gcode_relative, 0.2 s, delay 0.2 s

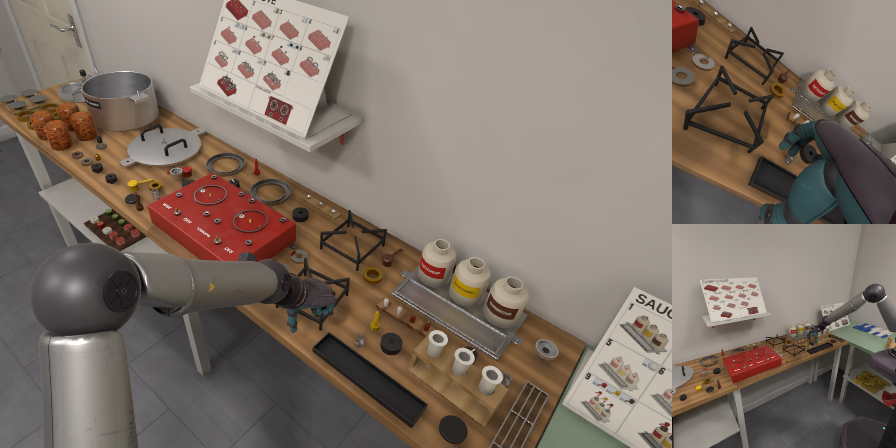R 552 315 139, -1 0 -100, 99 13 -1, 69, tips 15 5 125, 24 89 125, 6 88 125, -10 40 66, -22 39 60. Base. Camera 173 -187 942, 50 57 -65, 78 -63 5

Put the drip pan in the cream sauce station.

G91 G1 X16.6 Y-26.4 Z-25.7 A-0.1 B0.1 C0.9 S68.9
